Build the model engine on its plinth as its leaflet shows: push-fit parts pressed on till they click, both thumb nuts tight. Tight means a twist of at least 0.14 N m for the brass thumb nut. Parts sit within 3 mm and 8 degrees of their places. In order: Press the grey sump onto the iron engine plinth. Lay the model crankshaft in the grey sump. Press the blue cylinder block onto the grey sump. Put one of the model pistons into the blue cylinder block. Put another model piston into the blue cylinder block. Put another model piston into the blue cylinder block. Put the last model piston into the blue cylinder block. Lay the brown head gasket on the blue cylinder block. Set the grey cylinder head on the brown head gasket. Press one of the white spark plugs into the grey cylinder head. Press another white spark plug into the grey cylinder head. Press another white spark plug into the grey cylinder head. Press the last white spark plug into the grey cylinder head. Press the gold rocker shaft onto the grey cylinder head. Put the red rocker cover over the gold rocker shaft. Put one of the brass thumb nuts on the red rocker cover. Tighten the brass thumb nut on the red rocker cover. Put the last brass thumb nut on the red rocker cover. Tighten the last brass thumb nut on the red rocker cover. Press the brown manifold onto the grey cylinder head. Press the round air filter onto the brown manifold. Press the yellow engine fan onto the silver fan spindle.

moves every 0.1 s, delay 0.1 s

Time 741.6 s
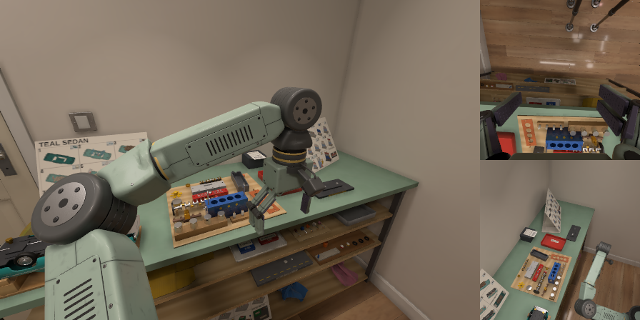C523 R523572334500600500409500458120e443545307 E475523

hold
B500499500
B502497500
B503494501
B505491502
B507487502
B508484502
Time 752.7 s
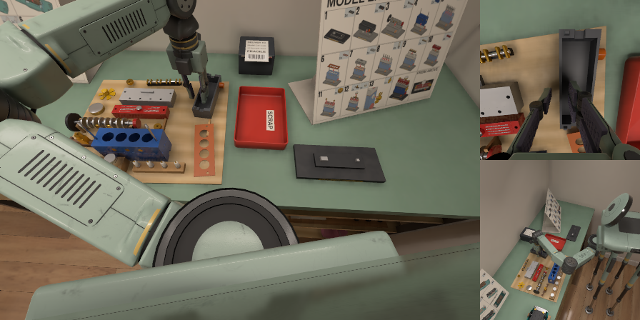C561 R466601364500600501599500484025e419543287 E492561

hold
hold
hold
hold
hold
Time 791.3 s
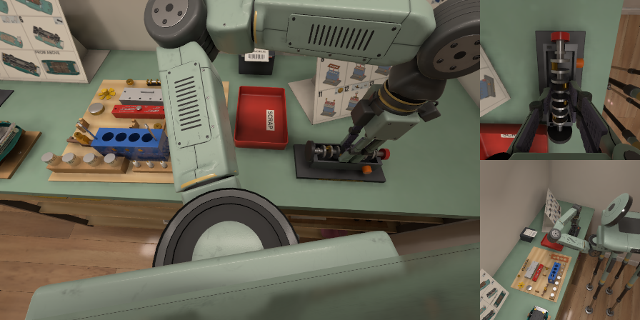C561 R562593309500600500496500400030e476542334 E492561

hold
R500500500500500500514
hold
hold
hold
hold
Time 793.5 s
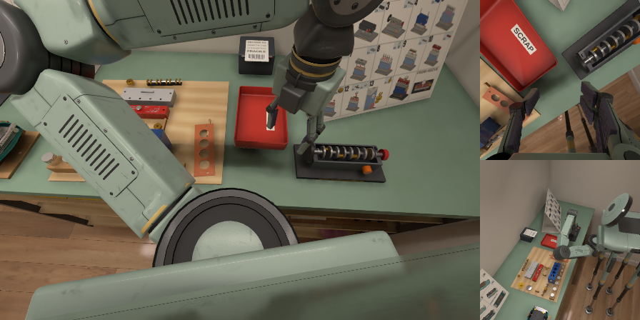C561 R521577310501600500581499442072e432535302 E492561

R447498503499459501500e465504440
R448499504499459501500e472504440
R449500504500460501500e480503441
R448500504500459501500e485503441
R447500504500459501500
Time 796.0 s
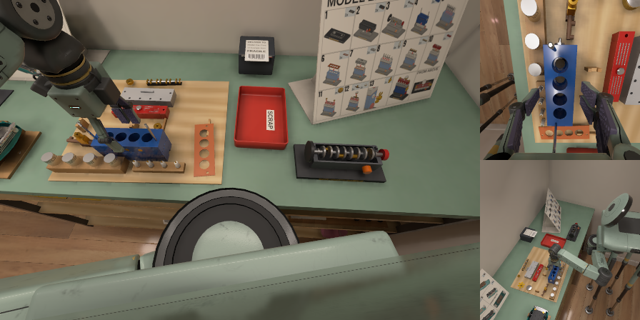C561 R431587317500600500502500600072e414541229 E492561

R500511500
hold
R500501500
R500500500500500500460
R500500500500500500460
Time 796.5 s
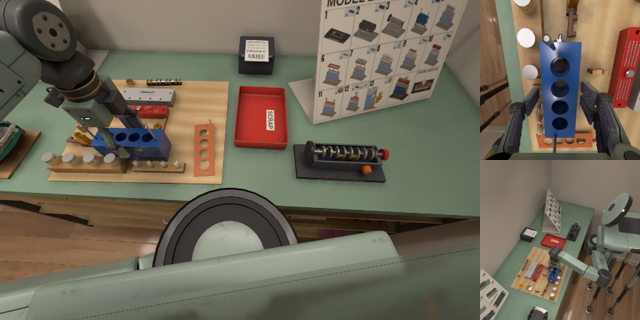C561 R431594317500600500502500600072e414544228 E492561

R500500500500500500460
R500500500500500500460
R500500500500500500460
R500500500500500500490
R500500500500500500490
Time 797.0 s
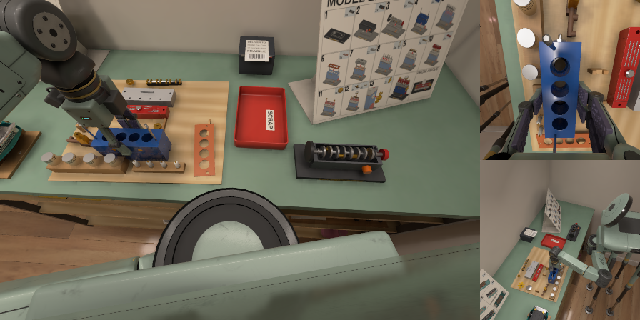C561 R431594317500600500502500600054e414544228 E492561

R500500500500500500490
R500499500
R500491500
R500483500
R500480500
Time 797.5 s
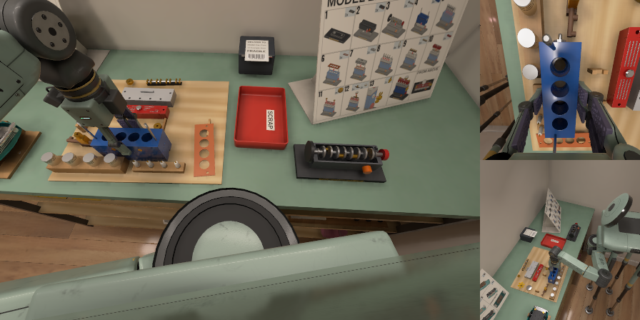C561 R431592317500600500502500600054e414543228 E492561

R500482500
R500489500
hold
hold
R509492500500507500500
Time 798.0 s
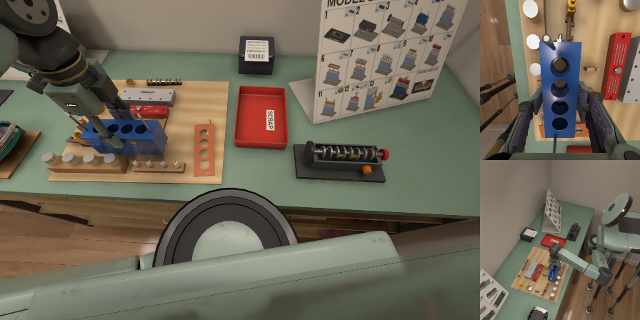C561 R430586317500600500502500600054e415540229 E492561

R520484499500516500500
R535481499500527500500
R545484499500535500500
R551486499500539500500e493504527
R552488498499539500500
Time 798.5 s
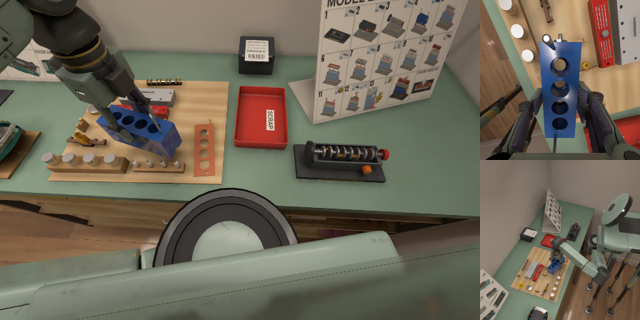C561 R445579316499600501540499592054e414539234 E492561

R553489499499540499500
R554490499500541499500
R555491498500541499500
R553492497500539499500
R553492498500540499500
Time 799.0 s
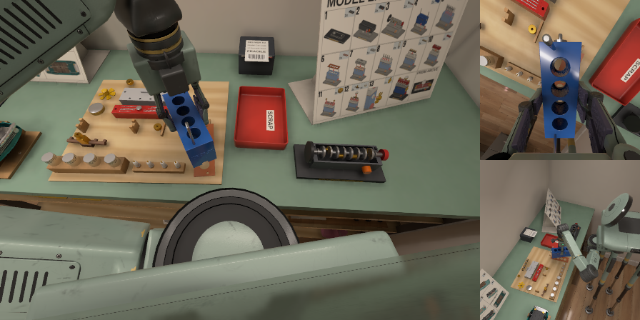C561 R474573316499600501592500538054e412539255 E492561

R555493498499541499500
R555494497499540500500
R555495497500541500500
R553495497500540499500
R555496497500540499500e538498560
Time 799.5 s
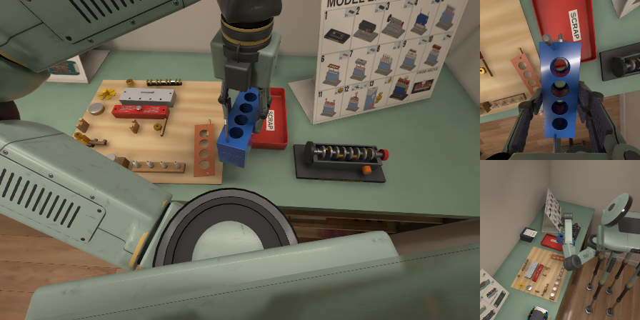C561 R500570314499600500596501471054e422535286 E492561

R554497497500539499500e543499556
R554498496500540499500
R554499496500540499500
R555500495500540499500
R555502495500537499500
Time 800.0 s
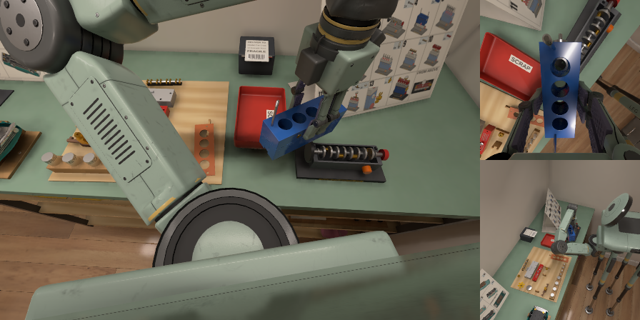C561 R533569312500600500541500409054e446533315 E492561

R554504495500533499500
R548506495500520499500
R540508495
R524511497
R510514500
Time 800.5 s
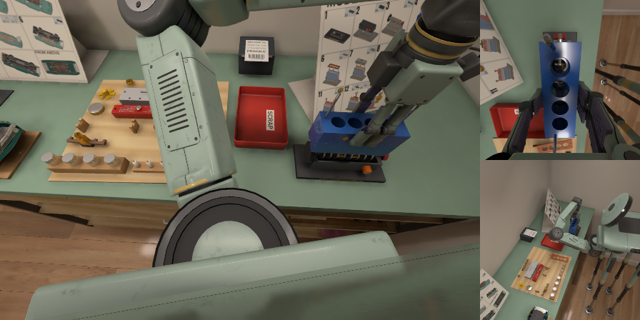C561 R560572309500600499495499400054e474532329 E492561

R502512501
R500508501
R500505500
R500503500
hold
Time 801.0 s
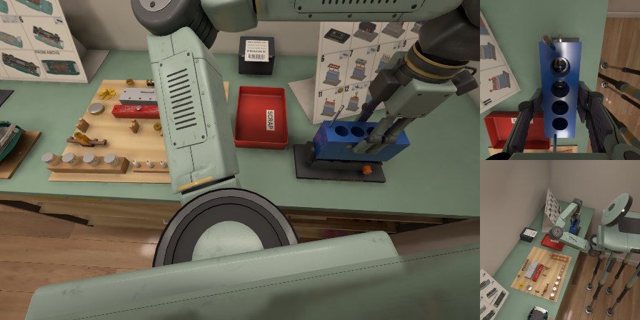C561 R562578309500600500495500400054e476534330 E492561

hold
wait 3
R500500500
R500502499
R500503499
R500504500
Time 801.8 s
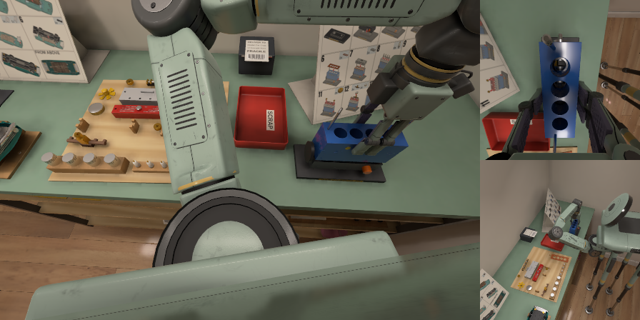C561 R562579309501600500496500400054e476534330 E492561

R500504500
R500504500
hold
hold
R500505500
R500509500
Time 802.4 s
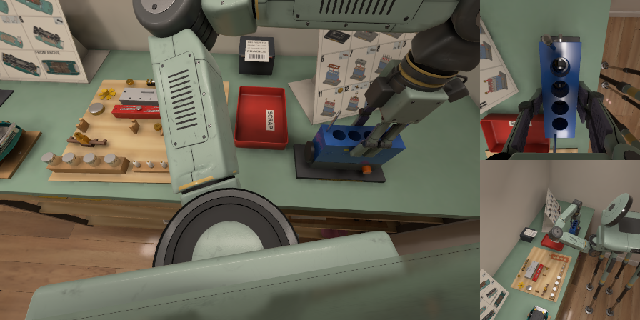C561 R562581309500600500496500400054e476535331 E492561

R500512500
R500515500
R499515500
hold
R500508500
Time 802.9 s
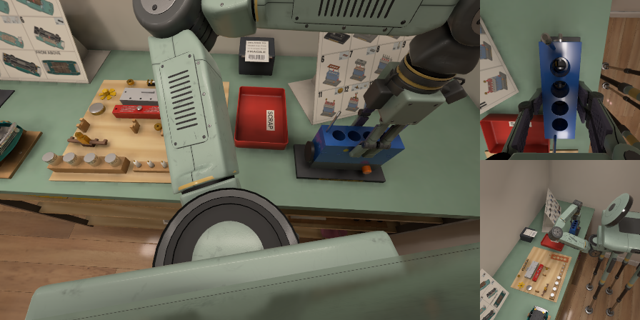C561 R563582309501600500496500400054e476536331 E492561

R500502500
R500498500
R500495500
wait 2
R500497500
R500500500500500501514
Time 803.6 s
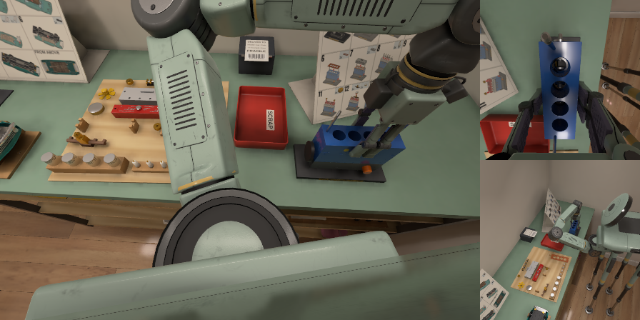C561 R562581309501600500496500400054e475535330 E492561

hold
hold
hold
hold
hold
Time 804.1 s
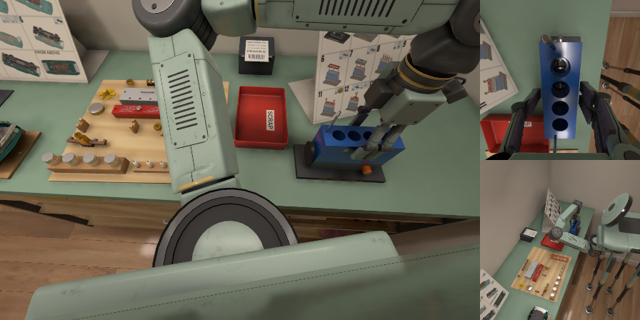C561 R562582309500600500496500400068e476535331 E492561

R500487500
R499472500500500500472
R494461501e499490495
R486457503e493490493
R474460504
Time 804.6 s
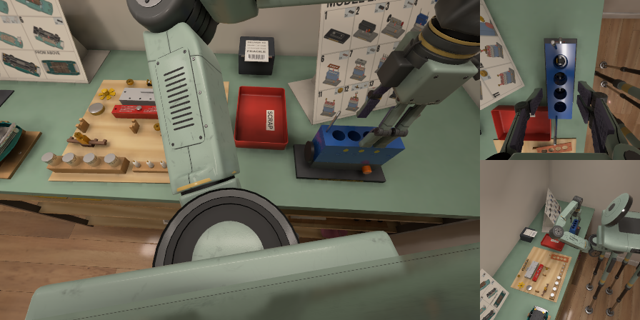C561 R561569309501600500496500400058e476532329 E492561

R462466505500498501500
R453476506500487501500
R448484506500474500500
R446490504499466500500
R445494503499462501500
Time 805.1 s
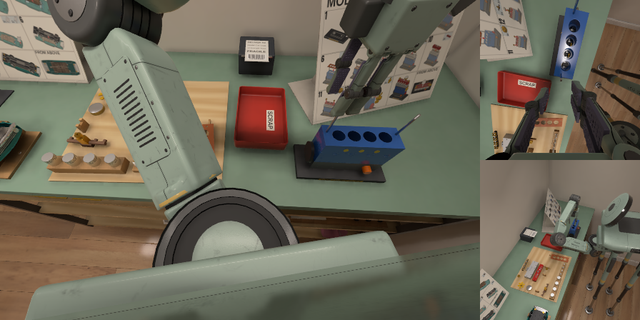C561 R538554312501600501521500402040e457529320 E492561

R444498503499461501500
R445501502500462501500
R446503501500462501500
R445504500499462501500
R445505500499462501500
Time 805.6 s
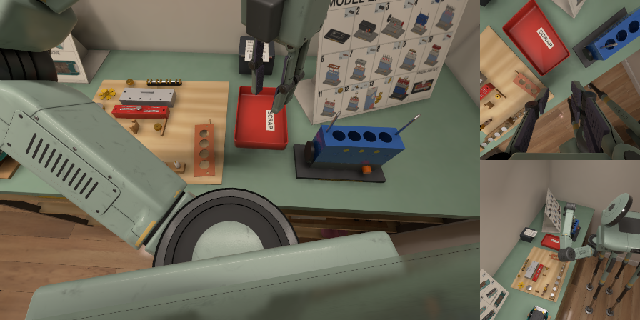C561 R508553313501600501580499441040e430530296 E492561

R444507500500462501500
R445508499500462501500
R446508499500462501500e484501435
R445509499499461501500e491497432
R445510497500462501500
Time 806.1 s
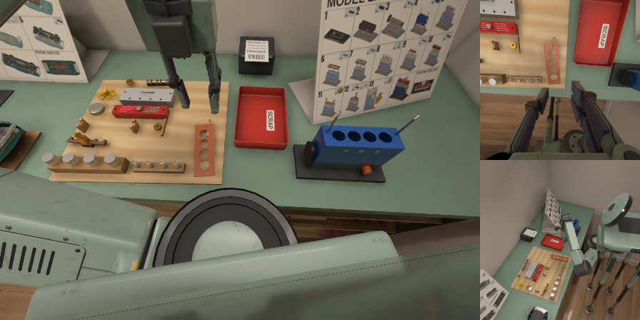C561 R478557312501600500600499509040e415535263 E492561

R445511498500462501500
R447510498500463501500
R448511497500464501500
R448512497500467501500
R446513497500477501500e509497467
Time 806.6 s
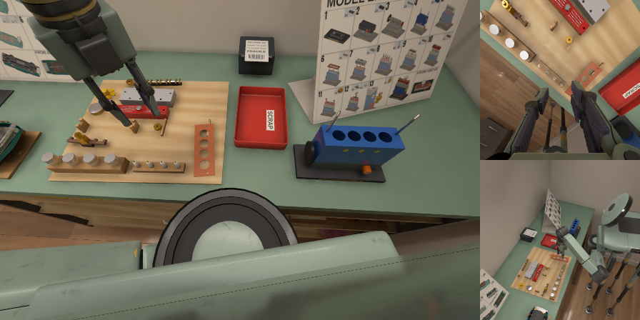C561 R448563310501600500570500571040e414537236 E492561

R448513497500491501500e506501474
R447513496e505503480
R447514497e504502484
R447514496501500501500e501506489
R447515496
